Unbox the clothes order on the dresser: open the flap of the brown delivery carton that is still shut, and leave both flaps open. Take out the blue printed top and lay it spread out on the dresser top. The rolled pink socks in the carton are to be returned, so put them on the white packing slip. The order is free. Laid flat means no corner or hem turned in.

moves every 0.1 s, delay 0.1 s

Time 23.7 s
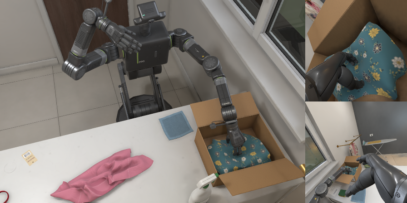C553 R482711495583556508524479405096t515488623i521606624m504606625r487607622l472604602e401758497 L609842426510599506463498593063t515492624i524414625m506414625r490460566l479461560e586784524

hold
hold
hold
hold
hold
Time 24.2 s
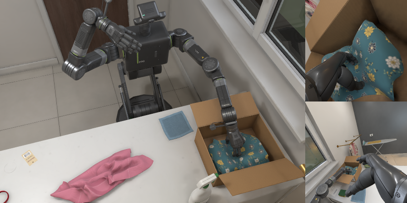C553 R482711495583556508524479405096t515488623i521606624m504606625r487607622l472604602e401758497 L609844426509599506463497593065t515493624i524413625m506413625r490460566l479461560e585786523

L500499501
hold
L500500501
L500500502
L500501502
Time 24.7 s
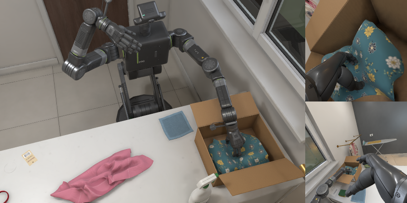C553 R482711495583556508524479405096t515488623i521606624m504606625r487607622l472604602e401758497 L609844426509599506463497593065t515493624i524413625m506413625r490460566l479461560e585786523

hold
Lt500493500i500505500m500505500
hold
Li500505500m500505500
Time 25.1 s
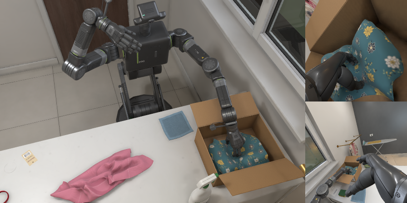C553 R482711495583556508524479405096t515488623i521606624m504606625r487607622l472604602e401758497 L609845426509599506463498593059t515490624i524416625m506416625r490460566l479461560e585786523

Lt500495500i500505500m500505500
L500500501i500505500m500505500
Lt500496500i500505500m500505500
L500501502t500497500i500505500m500505500
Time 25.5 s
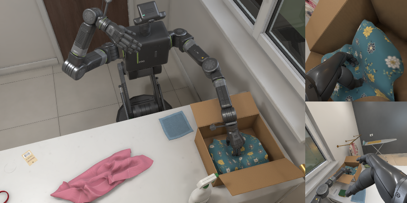C553 R482711495583556508524479405096t515488623i521606624m504606625r487607622l472604602e401758497 L609845426509599506463498593047t515484624i524422625m506422625r490460566l479461560e585786523

Lt500496500i500505500m500505500
L500500502i500505500m500505500
Lt499497500i500505500m500505500
Lt499497500i500506500m500505500
